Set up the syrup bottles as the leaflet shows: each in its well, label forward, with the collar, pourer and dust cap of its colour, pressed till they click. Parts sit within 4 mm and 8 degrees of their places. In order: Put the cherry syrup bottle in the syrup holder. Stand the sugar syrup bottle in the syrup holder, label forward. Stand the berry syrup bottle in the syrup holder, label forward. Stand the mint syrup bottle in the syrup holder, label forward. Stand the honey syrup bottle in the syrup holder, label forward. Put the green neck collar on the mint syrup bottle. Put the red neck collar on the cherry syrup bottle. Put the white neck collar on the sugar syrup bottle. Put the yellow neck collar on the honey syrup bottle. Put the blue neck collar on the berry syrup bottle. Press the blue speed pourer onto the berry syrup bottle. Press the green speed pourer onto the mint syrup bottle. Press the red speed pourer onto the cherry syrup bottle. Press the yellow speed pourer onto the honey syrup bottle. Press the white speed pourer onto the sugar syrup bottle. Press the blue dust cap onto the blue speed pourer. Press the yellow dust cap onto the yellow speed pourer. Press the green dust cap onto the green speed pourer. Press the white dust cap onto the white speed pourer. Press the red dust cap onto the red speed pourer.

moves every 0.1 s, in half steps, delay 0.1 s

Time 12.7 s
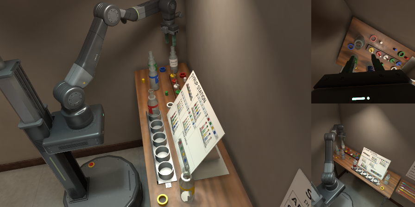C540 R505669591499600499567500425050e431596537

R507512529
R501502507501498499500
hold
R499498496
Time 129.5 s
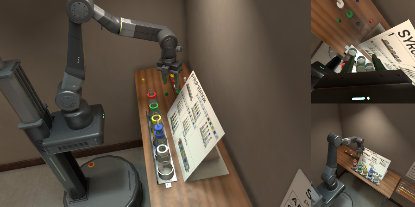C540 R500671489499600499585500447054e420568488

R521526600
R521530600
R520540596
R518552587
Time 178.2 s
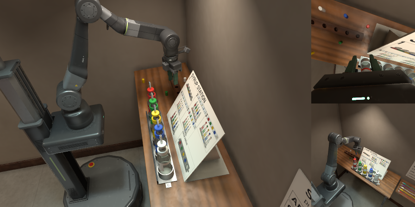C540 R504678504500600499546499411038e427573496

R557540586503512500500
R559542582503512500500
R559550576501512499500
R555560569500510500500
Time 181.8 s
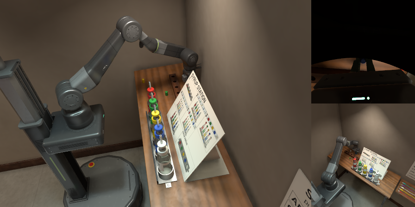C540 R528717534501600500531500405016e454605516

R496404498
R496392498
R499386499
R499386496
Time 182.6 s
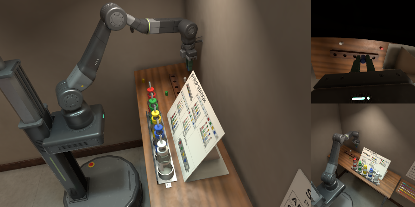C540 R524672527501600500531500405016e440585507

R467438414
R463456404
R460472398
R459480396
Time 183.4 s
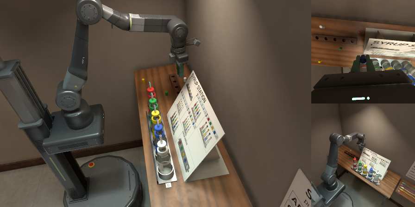C540 R508661484500600500531500405016e422569486

R459484396
R459484396
R458482395
R458484395
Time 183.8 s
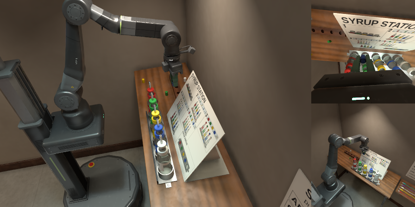C540 R500658461501600500531500405016e415565478

R458484395
R459484396
R459484396
R459486396
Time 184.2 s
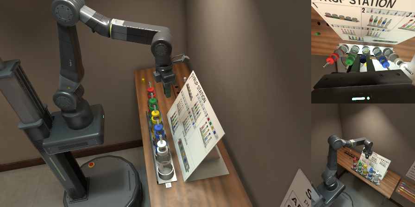C540 R491655439500600501531500405016e410563471

R459486396
R459490399
R467502417
R476512438
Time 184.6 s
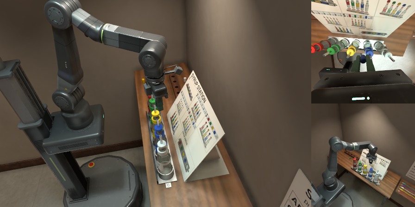C540 R484654419500600501531500405016e409563464

R487510468
hold
R497498503
hold
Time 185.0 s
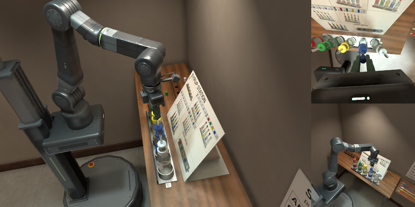C540 R483655416500600500531500405016e409564462

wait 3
R498500504
hold
hold
R497498503
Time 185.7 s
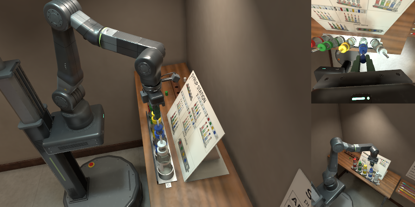C540 R483655417500600500531500405016e409564463

hold
R497502503
R499506501
R499514501
R499518501
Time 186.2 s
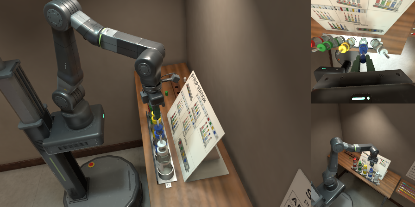C540 R483658417500600500531500405016e409564462

R499522501
R499524501
R499526501
R497522503
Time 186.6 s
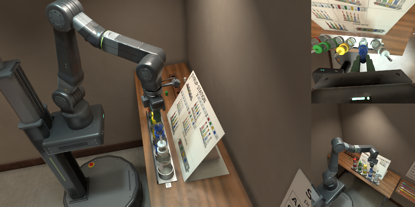C540 R483663417500600500531500405016e411565462

R497518503
R499514501
R499516501
hold
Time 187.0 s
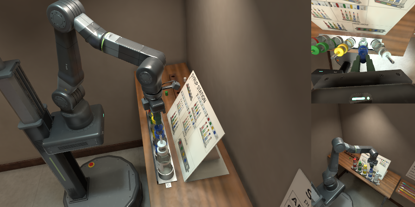C540 R483664417501600500531500405016e412565461

R498510504
R498502504
R498494504
R499488501
R499486501
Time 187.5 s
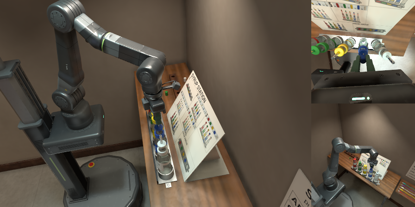C540 R483663417500600500531500405016e412565462

hold
hold
hold
R497502503
R497508503500500500519
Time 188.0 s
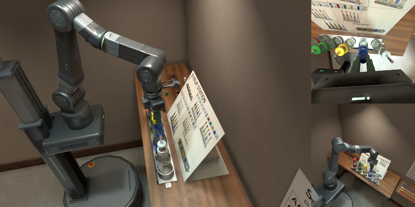C540 R483663417500600500531500405016e412565462

R499506501
hold
hold
hold
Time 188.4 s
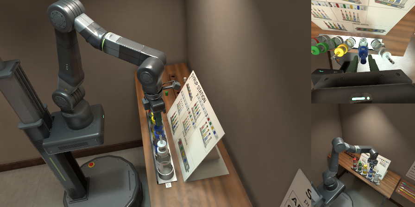C540 R483664417500600500531500405035e412565462

hold
R497470503500500500503
R494442508
R479432533
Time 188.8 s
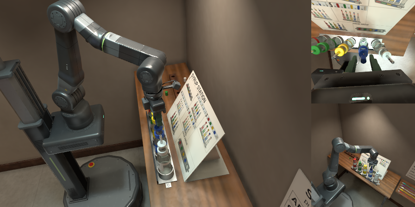C540 R483660417500600500531500405038e410564463

R464444558
R452472577
R445502588
R445522591
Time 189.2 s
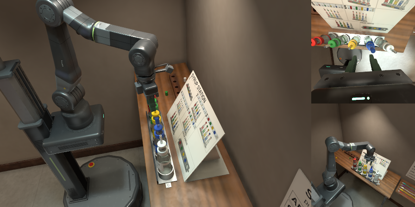C540 R475651430500600500531500405038e396559470

R447528590
R450532590
R454534592
R461534593
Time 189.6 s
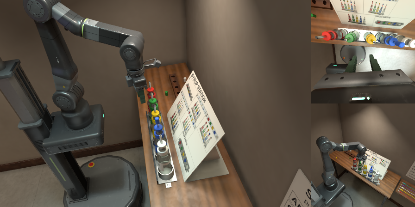C540 R464658449500600499531499405038e384557475

R466534596
R473534598
R480534600
R486534600
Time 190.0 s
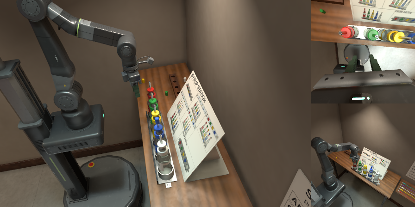C540 R457665469500600499531499405038e380557477

R490534602
R494534603
R497534603
R499534602
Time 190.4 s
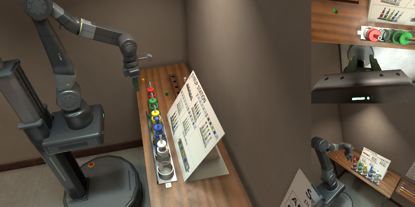C540 R455673491500600499531499405038e384557481

R499534602
R499534602
R499534602
R499534602
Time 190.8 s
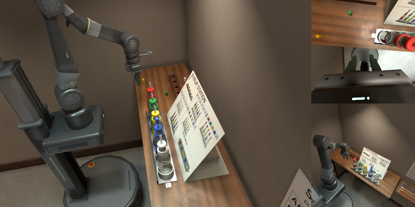C540 R455680513500600499531499405038e392559490

R499534605
R497534603
R499534602
R499534602
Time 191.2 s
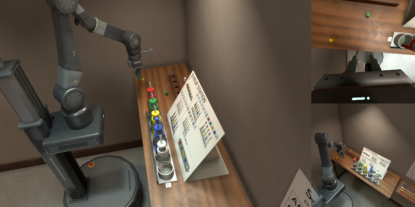C540 R454687535500600499531499405038e399563504

R499534602
R499538602
R499544599
R499554591
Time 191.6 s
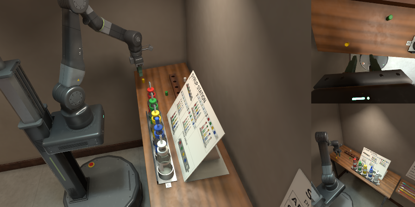C540 R453697559500600499531499405038e404570519

R498562578
R499562552
R500554530
R501532510
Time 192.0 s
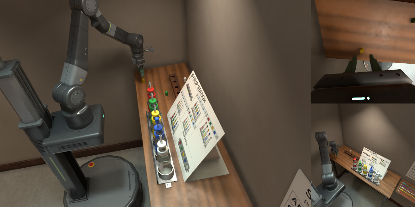C540 R453710571500600499531499405038e409579533

hold
hold
R499498499
hold
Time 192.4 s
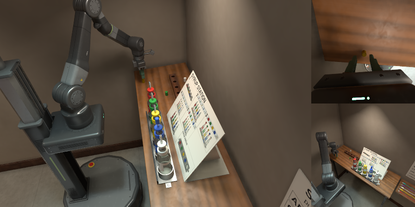C540 R453711572500600500531499405038e409580533

hold
R499498496
R500498494
hold
hold
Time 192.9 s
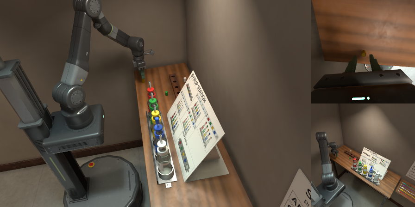C540 R453711571500600500531500405038e410580533

hold
R500522497
R500544497
R500550497
R501538499
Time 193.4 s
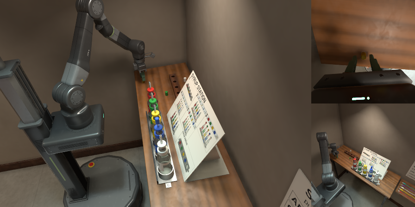C540 R454719571500600499531499405038e412584537

R500520497
hold
hold
R499498499501500501462
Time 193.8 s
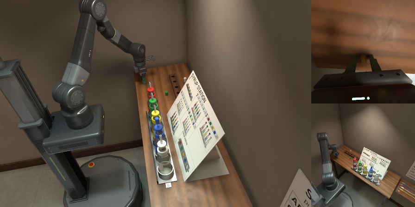C540 R454721571500600500531500405038e413586539

hold
R499498499500500500500
hold
hold
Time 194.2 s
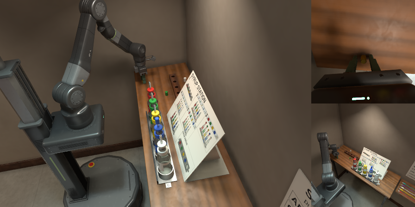C540 R454721571500600500531500405016e413586539

hold
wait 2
R499472487
R500446473
R499434446
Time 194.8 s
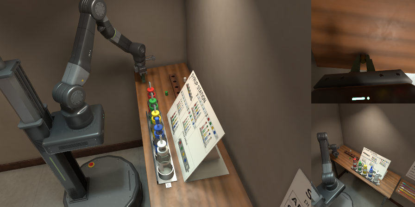C540 R454718570500600500531500405016e412582534

R499436425
R499440411
R500446405
R500450402
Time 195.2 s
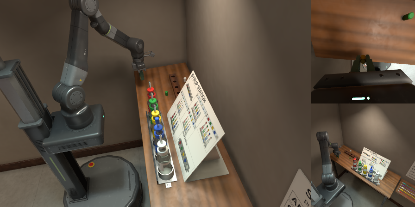C540 R454705554500600500531500405016e407571519

R500452402
R500452402
R500452402
R500452402
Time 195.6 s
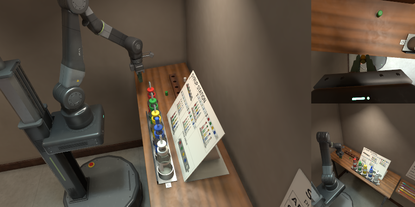C540 R454694533500600500531501405016e401564503

R501452401
R503452402
R501452404
R500452402
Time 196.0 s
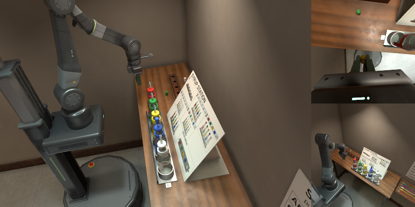C540 R454683510500600501531501405016e392559489

R501452401
R505452403
R507452404
R514452406
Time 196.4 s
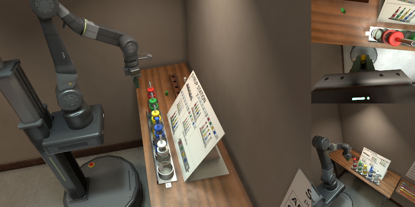C540 R455674492500600501531501405016e383557480

R519450406
R526450408
R533450409
R540452411
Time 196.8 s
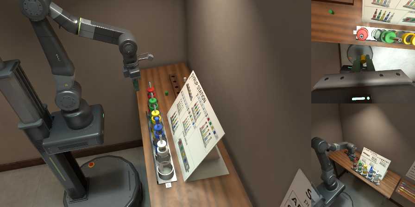C540 R459663472500600501531501405016e381557477

R546452414
R551452417499500499500
R554456417
R559468416
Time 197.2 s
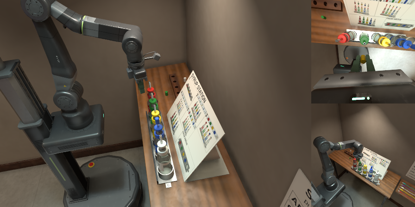C540 R470652452500600501531501405016e388558475

R556484419
R541512441
R523532466
R509528486
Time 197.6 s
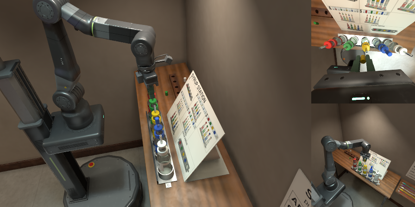C540 R479654439500600501531501405016e400560471

hold
hold
hold
hold
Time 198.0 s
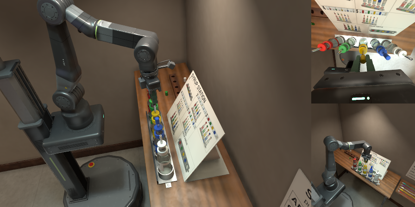C540 R480655438500600500531500405016e401560471

hold
hold
R498498504
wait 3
R499506501
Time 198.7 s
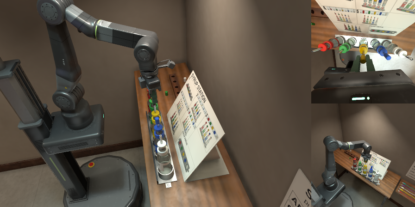C540 R480655439500600500531500405016e401560471

R499512501
R499518501
R497520500
R497524500
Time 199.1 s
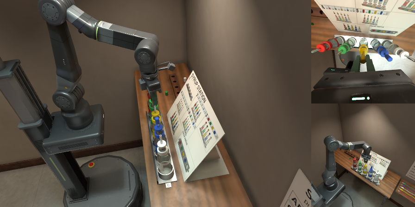C540 R480659439500600500531500405016e402561471

R499526501
R499524501
R499520501
R499516501
